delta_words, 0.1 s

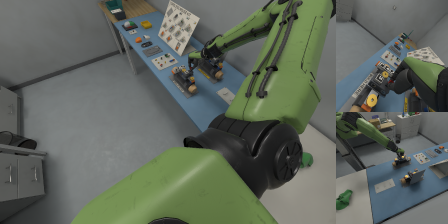R 154 503 600, -1 100 6, -57 -5 82, 0, tips 15 42 123, 16 58 126, 6 45 62, -10 43 56. Base. Camera 674, 0 88 48, 100 0 0

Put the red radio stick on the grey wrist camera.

R down 4 near 2 tipaway 0 open 1t501512496i502487496m500500500r500500500 B500500500
